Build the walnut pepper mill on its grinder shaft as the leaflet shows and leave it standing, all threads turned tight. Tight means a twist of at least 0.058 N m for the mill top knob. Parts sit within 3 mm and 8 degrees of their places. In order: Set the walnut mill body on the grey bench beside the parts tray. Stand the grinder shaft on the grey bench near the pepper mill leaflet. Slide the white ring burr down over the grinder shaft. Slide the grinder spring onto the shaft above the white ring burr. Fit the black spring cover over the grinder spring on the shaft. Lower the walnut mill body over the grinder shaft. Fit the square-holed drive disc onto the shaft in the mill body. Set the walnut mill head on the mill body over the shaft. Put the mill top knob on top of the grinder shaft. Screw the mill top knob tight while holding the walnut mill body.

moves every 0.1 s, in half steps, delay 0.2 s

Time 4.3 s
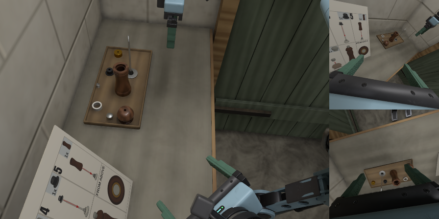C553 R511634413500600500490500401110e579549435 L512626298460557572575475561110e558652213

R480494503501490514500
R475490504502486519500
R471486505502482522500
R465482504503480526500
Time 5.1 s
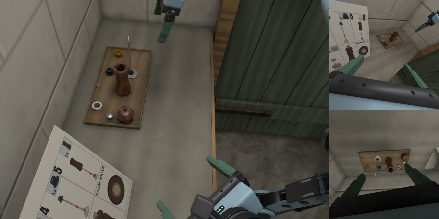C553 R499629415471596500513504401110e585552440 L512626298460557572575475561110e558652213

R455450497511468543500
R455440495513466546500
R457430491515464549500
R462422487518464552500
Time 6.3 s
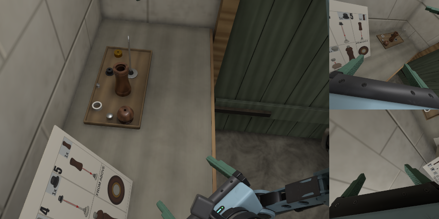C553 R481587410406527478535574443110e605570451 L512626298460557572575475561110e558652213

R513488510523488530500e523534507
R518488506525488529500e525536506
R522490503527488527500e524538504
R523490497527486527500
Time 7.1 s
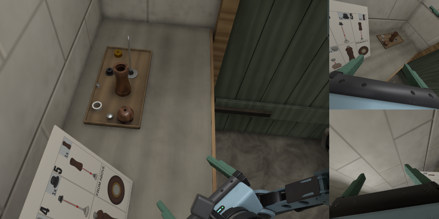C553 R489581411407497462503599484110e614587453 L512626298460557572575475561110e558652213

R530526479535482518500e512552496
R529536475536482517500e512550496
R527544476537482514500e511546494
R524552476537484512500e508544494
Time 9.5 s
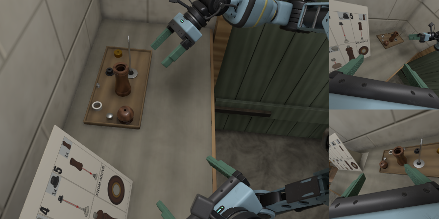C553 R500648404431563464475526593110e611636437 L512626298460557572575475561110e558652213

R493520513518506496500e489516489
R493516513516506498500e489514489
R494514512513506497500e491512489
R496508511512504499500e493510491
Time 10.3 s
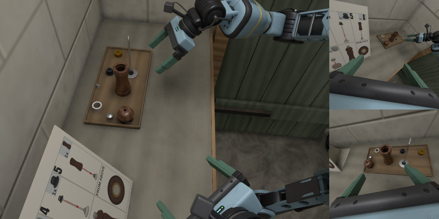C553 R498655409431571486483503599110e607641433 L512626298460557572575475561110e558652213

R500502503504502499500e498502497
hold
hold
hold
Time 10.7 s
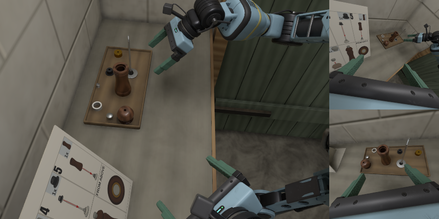C553 R497656410431572490485500599110e606642432 L512626298460557572575475561110e558652213

hold
R489508506500500500460
R477516510
R461524505
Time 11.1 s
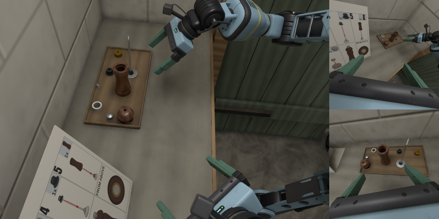C553 R496656411431572490485500599106e605642432 L512626298460557572575475561110e558652213

R452530500498498501500
R448532495
R452528494
R465520494
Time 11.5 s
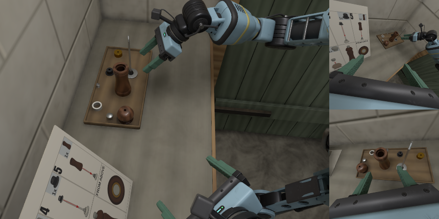C553 R486663411431572489484501599070e598645428 L512626298460557572575475561110e558652213

R479514496
R490506500
R497504500
hold
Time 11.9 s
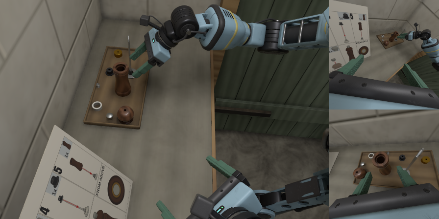C553 R481666410431572489484500599070e593646426 L512626298460557572575475561110e558652213

hold
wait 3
R482514494
R466526489
R462530487
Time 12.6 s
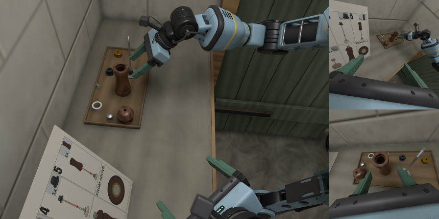C553 R481666410431571489484500599070e592646425 L512626298460557572575475561110e558652213

R467530490
R471528495
R472524497
R475522497
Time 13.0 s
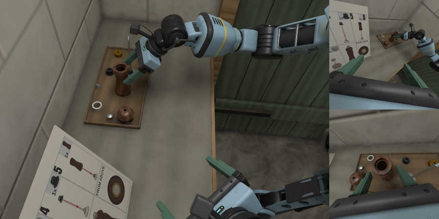C553 R473673408431572489484500599070e586648420 L512626298460557572575475561110e558652213

R479520496
R488512497
R496502498500500500500
hold
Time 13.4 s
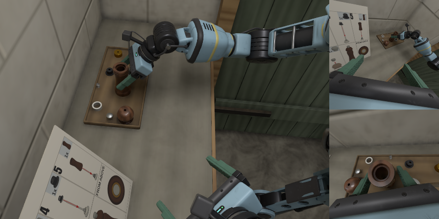C553 R468678407431572489484500599070e582648417 L512626298460557572575475561110e558652213

R501500502
hold
hold
R500500500500500500460
hold
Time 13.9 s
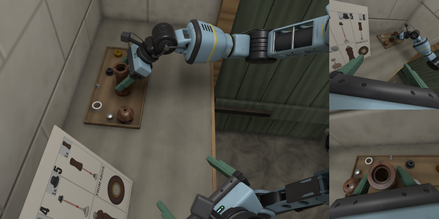C553 R467678407431572489484500599070e582648417 L512626298460557572575475561110e558652213

hold
hold
hold
hold
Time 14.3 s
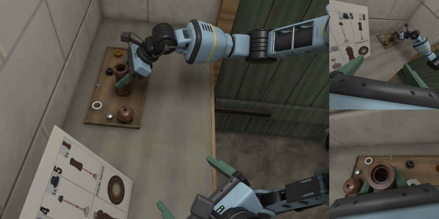C553 R467678407431572489484500599046e582648417 L512626298460557572575475561110e558652213

R502490499
R503472498
R510462490500498500500
R523468474500494500500
R539478456500492500500
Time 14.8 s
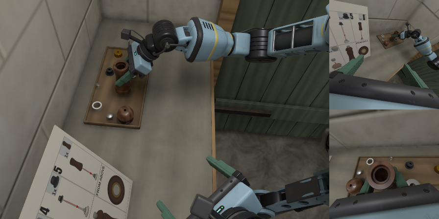C553 R468673406431572488484500599046e582647419 L512626298460557572575475561110e558652213

R554486442500490500500
R564492432500486500500e543518499
R569494426500484500500
R566496425499482498500
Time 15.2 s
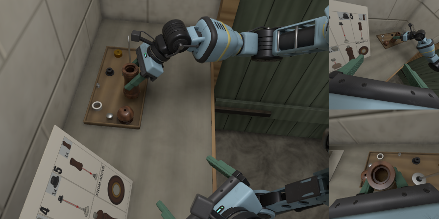C553 R480669394432572483476500597046e590650420 L512626298460557572575475561110e558652213

R564500429499482498500
R556506441500484500500
R541512455500488500500
R528518468500492500500
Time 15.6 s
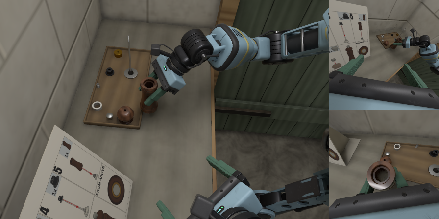C553 R493669379435572475464500593046e598652420 L512626298460557572575475561110e558652213

R520522477500494500500
R515526483
R510528490
R505530496500498500500
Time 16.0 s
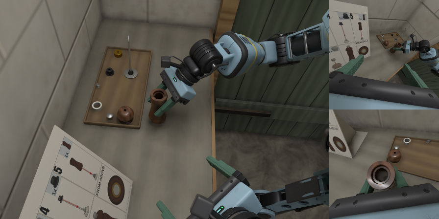C553 R498674374436572472460500592046e602654419 L512626298460557572575475561110e558652213

R502528499
R502520499
hold
hold
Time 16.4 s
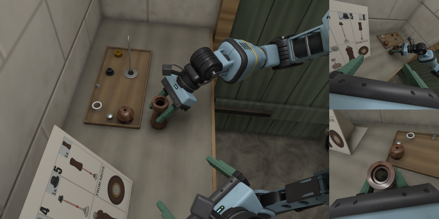C553 R499679373436571472459500591046e604655418 L512626298460557572575475561110e558652213

hold
R500500500500500500500
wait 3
R500500500500500500524
hold
hold
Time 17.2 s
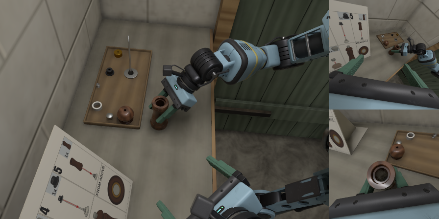C553 R499679373436571472459500591046e604655418 L512626298460557572575475561110e558652213

hold
R508498504
R527494512499498498500
R549488523499496498500
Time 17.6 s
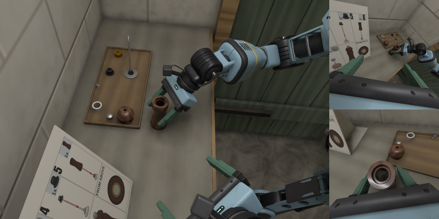C553 R499679373436571472459500591070e605654418 L512626298460557572575475561110e558652213

R568478535500494500500
R571470546500494500475
R554464556500494500500
R525460567500492500500
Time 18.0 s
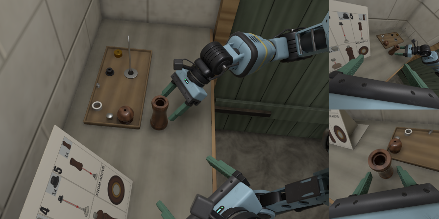C553 R511676379437572469457500590069e617646428 L512626298460557572575475561110e558652213

R488458575500490500500
R462458581500490500500
R449456584498490501500
R446458583498490501500
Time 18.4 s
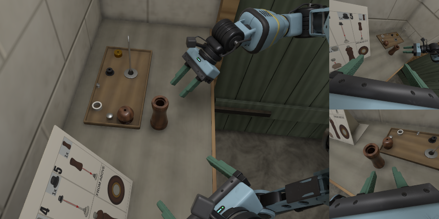C553 R514667394439572466451500587045e619632440 L512626298460557572575475561110e558652213

R445458582500490500500
R443460580500492500500
R445460579500492500500
R445462579500490500500
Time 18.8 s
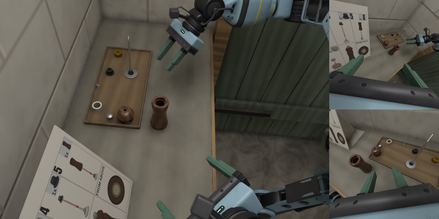C553 R502658412442571461444500583045e608626443 L512626298460557572575475561110e558652213

R446466578500490500500
R449478568500490500500
R454498549
R463516527
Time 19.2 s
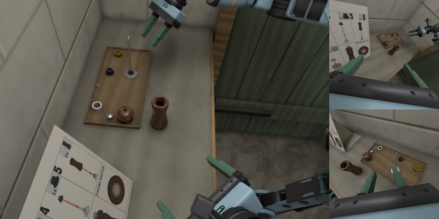C553 R490650430445571456438501579045e593624442 L512626298460557572575475561110e558652213

R476526509
R488526497
R495516497
hold
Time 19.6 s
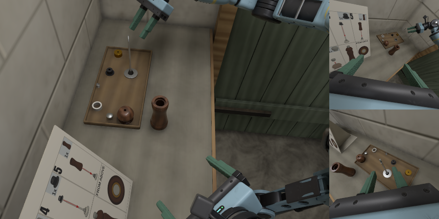C553 R483653434446571455437501578045e586625439 L512626298460557572575475561110e558652213

hold
hold
hold
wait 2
R490508487
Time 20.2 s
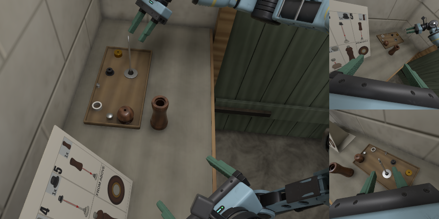C553 R482655434446571456437501578045e586626438 L512626298460557572575475561110e558652213

R479516473
R474518470
R476516476
R478514482
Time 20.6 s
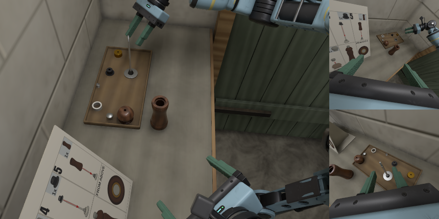C553 R479657430446571456437501578045e583627436 L512626298460557572575475561110e558652213

R480512485
R488506491
hold
hold
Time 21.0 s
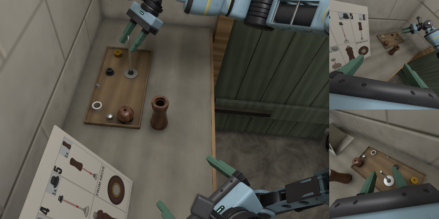C553 R475660426446571456437501578045e580629434 L512626298460557572575475561110e558652213

hold
R500500500500498500460
R500500500500498500460
R500500500500500500460
R500500500500500500472
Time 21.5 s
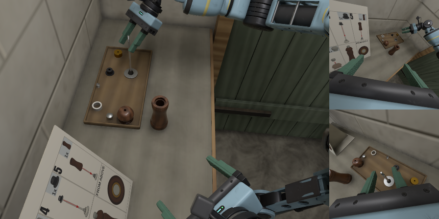C553 R475659426446571455437501577028e579628434 L512626298460557572575475561110e558652213

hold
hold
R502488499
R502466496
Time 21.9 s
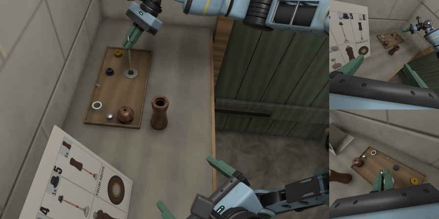C553 R475659426446571455437500577004e579628434 L512626298460557572575475561110e558652213

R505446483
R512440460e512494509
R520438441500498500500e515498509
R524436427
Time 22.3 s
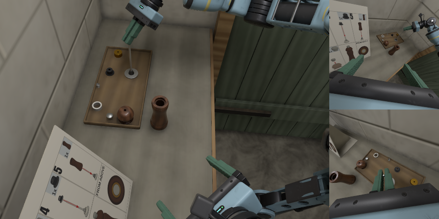C553 R476650422446571455437500577006e581626436 L512626298460557572575475561110e558652213

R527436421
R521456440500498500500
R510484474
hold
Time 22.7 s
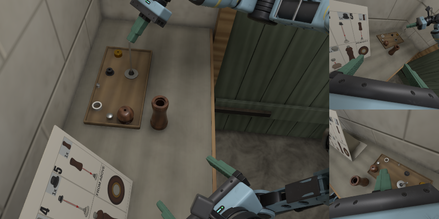C553 R481637407446571455436500577000e583625438 L512626298460557572575475561110e558652213

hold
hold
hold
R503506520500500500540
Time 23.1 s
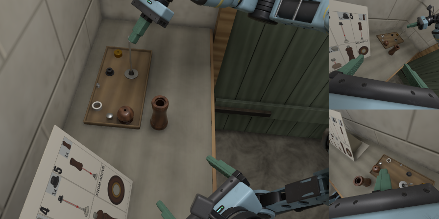C553 R482637407446571455436500577000e583625438 L512626298460557572575475561110e558652213

R508514542500498500540
R511520565500498500540
R513524579500498500529
R514530586500496500500
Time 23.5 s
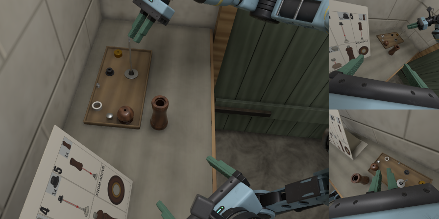C553 R483640415447571454435500576030e586624439 L512626298460557572575475561110e558652213

R511538583500496500500
R504544560
R497548535
R493542513
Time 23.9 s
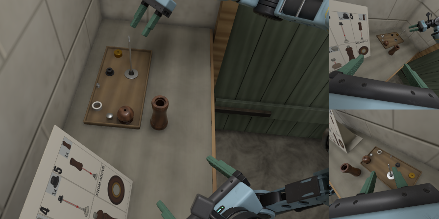C553 R485648432448571453433500574045e588623440 L512626298460557572575475561110e558652213

R493530501
R495516497
hold
hold
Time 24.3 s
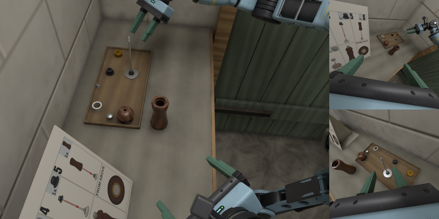C553 R484654433448571453433500574045e586626439 L512626298460557572575475561110e558652213

hold
R500500500
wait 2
R486510488
R471518477
R469520473
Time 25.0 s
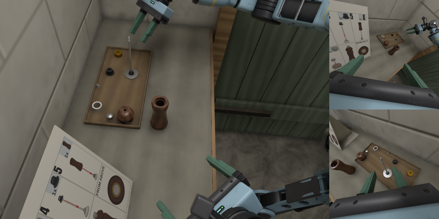C553 R483655432448571453433500575045e585626438 L512626298460557572575475561110e558652213

R474516477
R478514479
R481512482
R488506491
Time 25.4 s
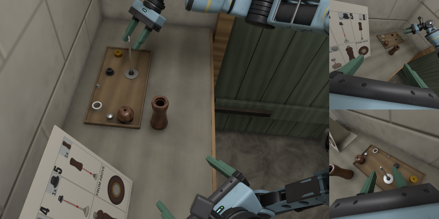C553 R477659427448571453433500574045e580628434 L512626298460557572575475561110e558652213

hold
hold
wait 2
R500500500500498500460
R500500500500498500460
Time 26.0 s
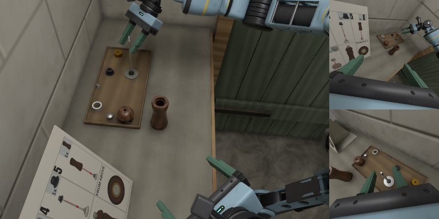C553 R475660426448571453433500575045e579628434 L512626298460557572575475561110e558652213

R500500500500500500460
R500500500500500500470
hold
hold
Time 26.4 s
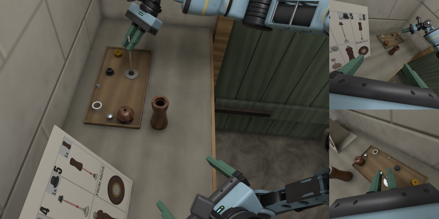C553 R475660426448571453433500574005e578628434 L512626298460557572575475561110e558652213

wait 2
R500492500
R500476500
R500468500
R500470500
